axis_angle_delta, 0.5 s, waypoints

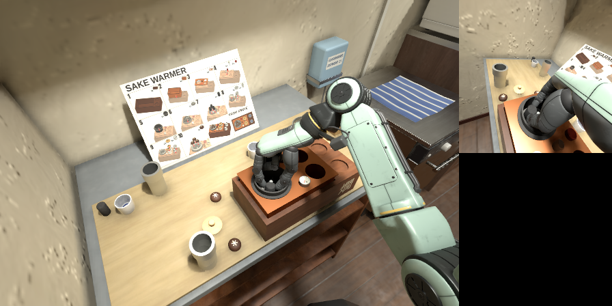R 278 -397 142, 15 26 -95, 92 -39 3, 10, tips 19 36 149, 21 75 150, 9 54 76, -13 52 68. Base. Camera 391 -29 651, -3 -69 -72, -99 11 -7

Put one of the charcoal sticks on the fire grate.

position: 0.0 0.0 0.0; rotation: -0.93 0.28 -0.23 0.1; gripper: 1.1; thumb: 0.0 -0.1 0.0; index: 0.0 0.1 0.0; middle: 0.0 -0.1 0.0; ring: 0.0 0.0 0.0
base: 0.0 0.0 0.0
